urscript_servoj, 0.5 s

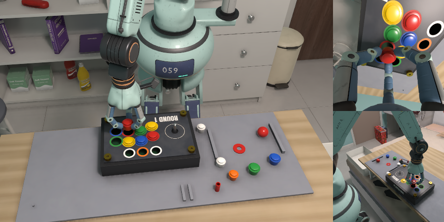R joints 22 27 117 6 29 -20, 390 -161 885, 1 0 -100, 99 -11 1, 29, tips 0 -23 146, 19 10 146, -20 11 146. Torso joints 283. Base. Camera 1059 -87 1583, -71 4 -70, 5 100 1
servoj([0.3755, 0.4694, 2.0412, 0.0977, 0.5050, -0.3464])
rq_move(204)
set_thumb([0.000, -0.023, 0.146])
set_index([0.019, 0.010, 0.146])
set_middle([-0.020, 0.011, 0.146])
set_torso([0.283])
set_base([0.000, 0.000, 0.0000])

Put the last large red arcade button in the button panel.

servoj([0.3768, 0.4960, 2.0426, 0.0969, 0.4819, -0.3498])
rq_move(231)
set_thumb([0.000, -0.015, 0.143])
set_index([0.008, 0.004, 0.141])
set_middle([-0.010, 0.005, 0.141])
